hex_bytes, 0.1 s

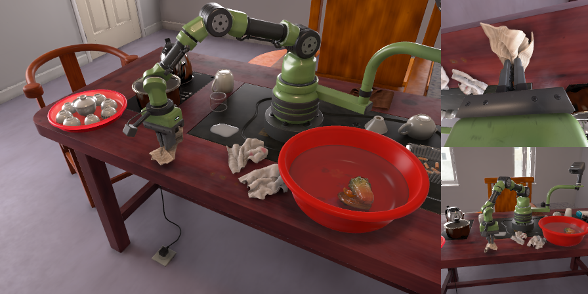R -166 529 741, 4 100 0, -87 4 50, 4. Camera 593, -2 60 80, 100 4 0

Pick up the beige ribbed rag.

6F17AE7BF8357E67FFFFF
